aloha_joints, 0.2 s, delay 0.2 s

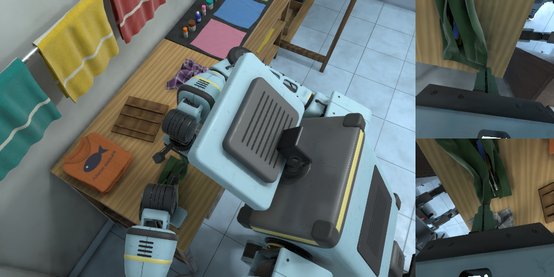R joints 143 8 -81 91 106 -101 6, 463 31 917, 0 0 -100, 98 -18 0, 2. L joints 142 52 -84 124 107 -99 -22, 429 213 877, 0 0 -100, -100 9 0, 2. Torso joints 231. Base. Camera 217 372 1811, 21 -43 -88, -91 -41 -2
[2.480, 0.905, -1.469, 2.157, 1.869, -1.726, -0.380, 0.02, 2.496, 0.134, -1.411, 1.591, 1.850, -1.755, 0.111, 0.02, 0.231, 0.000, 0.000, 0.000]

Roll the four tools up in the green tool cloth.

[2.464, 0.920, -1.476, 2.186, 1.851, -1.711, -0.371, 0.04, 2.480, 0.162, -1.409, 1.773, 1.866, -1.714, 0.220, 0.04, 0.229, 0.000, 0.000, 0.000]
